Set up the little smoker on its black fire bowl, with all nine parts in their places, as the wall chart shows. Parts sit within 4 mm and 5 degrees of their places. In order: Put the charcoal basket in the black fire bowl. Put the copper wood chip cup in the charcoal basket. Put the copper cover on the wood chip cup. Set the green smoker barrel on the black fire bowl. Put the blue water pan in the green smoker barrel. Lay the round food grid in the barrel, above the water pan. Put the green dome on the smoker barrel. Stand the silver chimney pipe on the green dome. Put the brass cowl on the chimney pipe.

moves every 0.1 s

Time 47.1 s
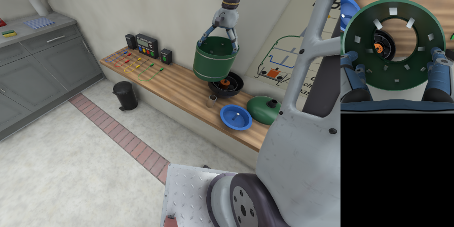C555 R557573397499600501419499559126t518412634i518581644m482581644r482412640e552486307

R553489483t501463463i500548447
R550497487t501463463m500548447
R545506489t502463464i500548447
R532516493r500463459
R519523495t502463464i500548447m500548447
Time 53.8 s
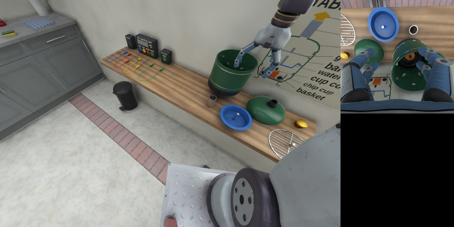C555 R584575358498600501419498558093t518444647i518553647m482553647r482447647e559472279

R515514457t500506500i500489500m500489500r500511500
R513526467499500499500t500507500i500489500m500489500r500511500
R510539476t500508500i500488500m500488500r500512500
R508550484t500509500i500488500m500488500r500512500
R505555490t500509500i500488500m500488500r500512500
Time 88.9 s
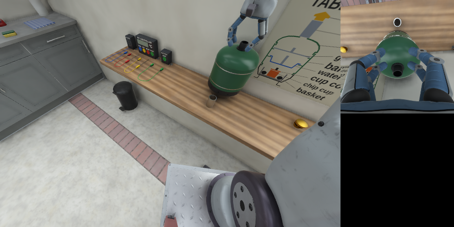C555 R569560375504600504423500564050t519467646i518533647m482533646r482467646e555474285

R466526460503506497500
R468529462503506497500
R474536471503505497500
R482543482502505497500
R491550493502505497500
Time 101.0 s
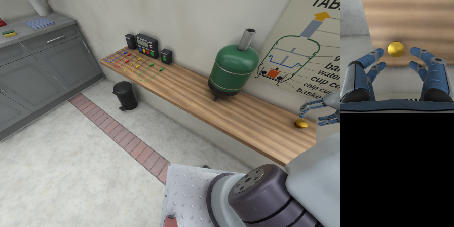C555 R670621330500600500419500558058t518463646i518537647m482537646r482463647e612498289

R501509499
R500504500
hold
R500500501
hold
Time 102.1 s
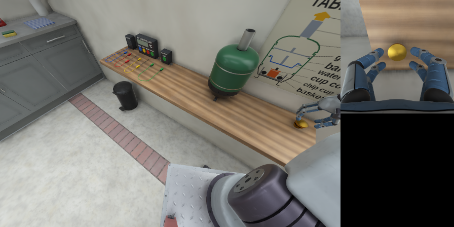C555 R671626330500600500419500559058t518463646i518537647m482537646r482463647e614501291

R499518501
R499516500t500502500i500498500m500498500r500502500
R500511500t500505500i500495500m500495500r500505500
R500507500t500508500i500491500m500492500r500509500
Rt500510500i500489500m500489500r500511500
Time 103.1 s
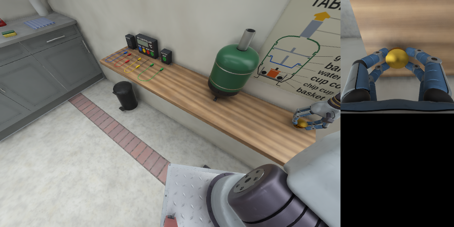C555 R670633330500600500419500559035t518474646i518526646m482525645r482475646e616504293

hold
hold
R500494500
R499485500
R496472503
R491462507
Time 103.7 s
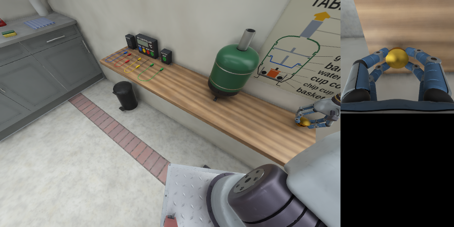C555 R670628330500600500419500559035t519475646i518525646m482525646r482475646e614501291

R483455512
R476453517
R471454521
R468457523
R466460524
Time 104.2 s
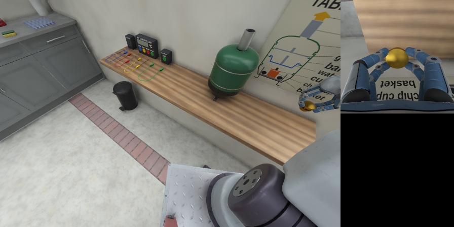C555 R657604339501600500419501559035t519475646i518525646m482525646r482475646e599489289

R465461525
R464462525500500501500
R463463526
R463464526
R463464526
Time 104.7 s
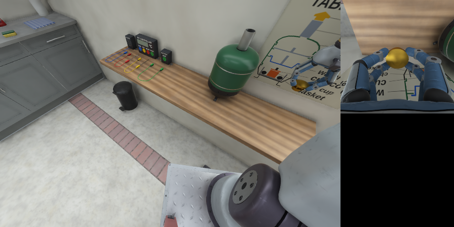C555 R638585352500600500419501559035t519475646i518525646m482525646r482475646e584481288

R463464526
R463464526
R463464526
R463464526
R463464526
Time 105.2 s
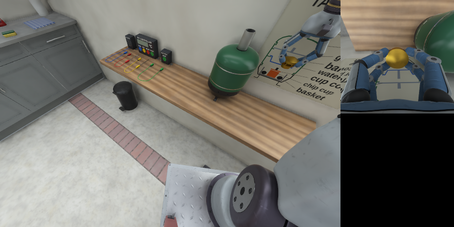C555 R619566365500600500419501559035t519475646i518525646m482525646r482475646e573478288

R463464526
R463464526
R462465526
R462466526
R462468526
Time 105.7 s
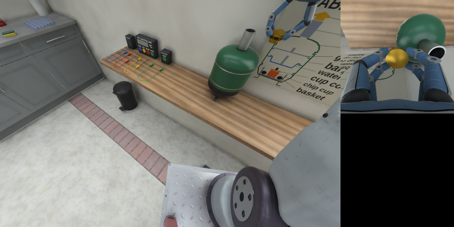C555 R599547379500600500419500559035t519475646i518525646m482525646r482475646e566478292

R462472526
R464479525
R471492520
R479504514
R488511508
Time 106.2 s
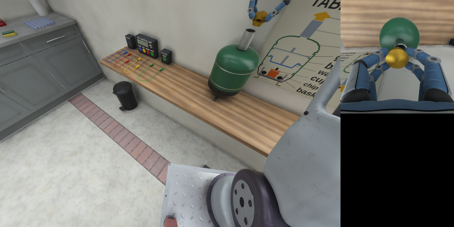C555 R583540390500600500419500559035t519475646i518525646m482525646r482475646e562481299

R495511504
R499506501
hold
R500500500500499500500
hold
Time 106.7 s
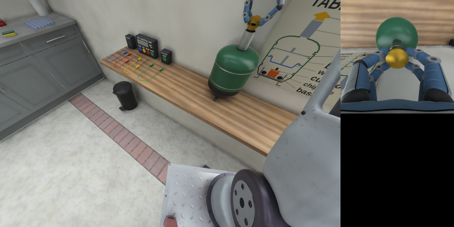C555 R581543391500600500419500559035t519475646i518525646m482525646r482475646e561482300

hold
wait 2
R500500499
R500501499
R500503499
R500505499
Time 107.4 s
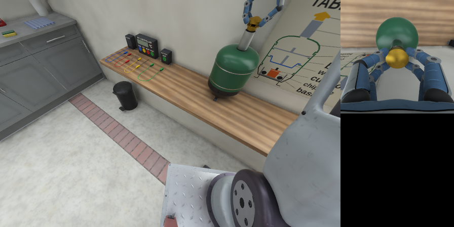C555 R581544390500600500419500559035t519475646i518525646m482525646r482475646e561481299

R500506499
R500505500
R500505500
R500506500
R500506500
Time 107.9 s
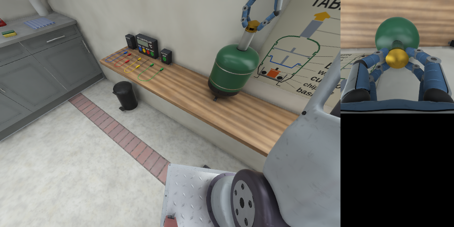C555 R581547390500600500419500559035t519475646i518525646m482525646r482475646e561481299

R500506500
R500505500
R500500500
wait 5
Rt500509498i501487497m501488497r501512497
R500501500t500502499i500496499m500496499r500504499
Rt500499500i500501500m500501500r500499500
hold
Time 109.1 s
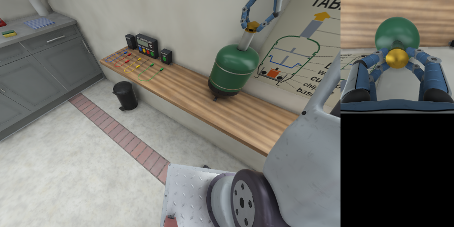C555 R581547390500600500419500559038t519473646i518527646m482526646r482474646e561481299

Rt500499500m500501500
Ri500501500r500499500
Rt500497500i500503500m500503500r500497500
Rt500492500i500508500m500508500r500492500
Rt500490500i500509500m500510500r500490500
Rt500494500
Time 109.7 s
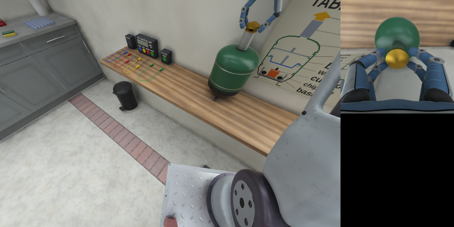C555 R581548390500600500419500559052t519466646i518534646m482533646r482467646e561481299

Ri500503500r500496500
R500497500
R500492500t500499501m500501501
R500484500t500496501i500504501m500504501r500496501
R500476499t500492500i500508500m500507500r500492500
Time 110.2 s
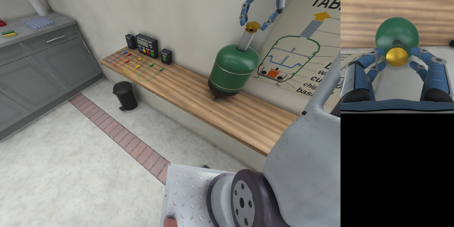C555 R581544390500600500419500559059t519462647i518537647m482538647r482462646e561481299

R495474494t500490500i500510500m500509500r500490500
R488478485t500489500i500511500m500511500r500489500
R480485474t500489500i500512500m500512500r500488500
R475490465t500489500i500512500m500512500r500488500
R471493461t499489500i500512500m500512500r500488500
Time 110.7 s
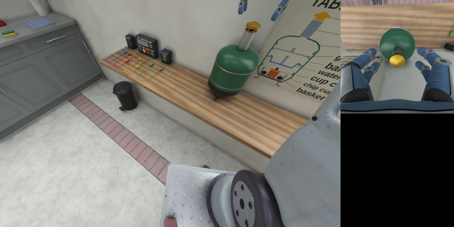C555 R576535382500600500419500559089t519447647i518552647m482552647r482448647e557476288

R471495461t499491500i500509500m500509500r500491500
R474497465
R479498471t500498500
R485499480
R490500487
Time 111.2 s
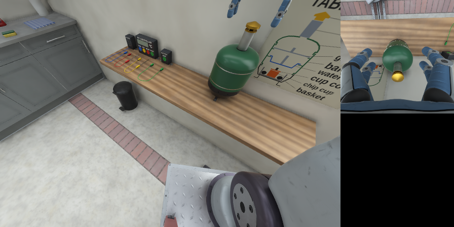C555 R562533364500600500419500559110t518437647i518563647m482563647r482437647e552470271

R495500493
hold
hold
hold
hold
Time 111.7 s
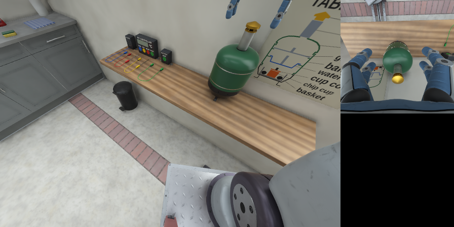C555 R561533362500600500419500559110t518437647i518563647m482563647r482437647e552469269

hold
hold
hold
hold
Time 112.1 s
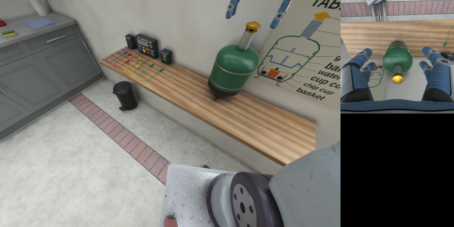C555 R561533362500600500419500559110t518437647i518563647m482563647r482437647e552469269

hold
hold
hold
hold
hold
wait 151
done
